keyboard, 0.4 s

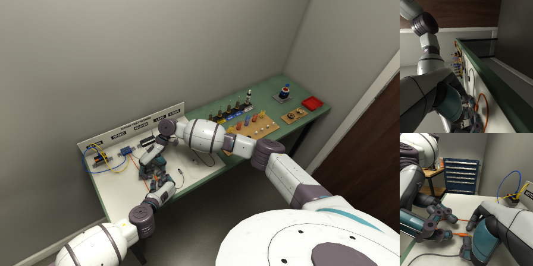R -166 947 528, 17 89 -42, -93 0 -36, 5, tips 25 40 131, 27 76 133, 9 54 89. L -138 904 486, -40 50 77, -87 6 -49, 8, tips 21 -38 153, 24 -79 155, 9 -54 92. Base. Camera 1769, 4 76 65, 100 -5 0

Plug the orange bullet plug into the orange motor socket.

R> x4 thumb 0 2 0 index 0 -2 1 middle 0 1 -5
